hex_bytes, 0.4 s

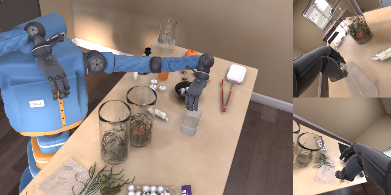R -261 720 853, 6 99 -11, 59 -13 -80, 40, tips 17 19 123, 26 76 125, 6 75 125, -15 76 121. L 279 952 1069, 6 98 -18, 49 13 86, 18, tips 17 -29 123, 25 -63 125, 6 -63 124, -14 -59 121. Camera 1087, 5 65 76, 100 -7 0

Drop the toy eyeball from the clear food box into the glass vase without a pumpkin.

8BD86485B6D285E5C093D80080080080080080080080080080080080093156045385E8596D3F3E80080C8017FF7F17FB800800800800800800
